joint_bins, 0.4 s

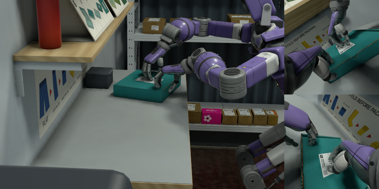R joints 126 34 -88 98 -108 63 -141, 591 -29 69, -5 1 -100, 86 50 -4, 20, tips 15 29 124, 21 64 125, 4 64 125, -13 65 121. L joints 109 52 -79 130 30 -67 67, 540 85 58, 31 -10 -94, -90 30 -33, 33, tips 15 -23 124, 21 -71 125, 4 -71 125, -13 -72 122. Torso joints 279. Base. Camera 514 1906 655, 6 -94 -33, -100 -7 1

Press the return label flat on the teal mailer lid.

128 129 128 141 122 132 141 53 128 128 128 127 128 128 128 128 128 128 128 128 128 128 128 128 128 128 128 96 128 128 128 128 128 128 129 127 128 128 128 128 128 128 128 128
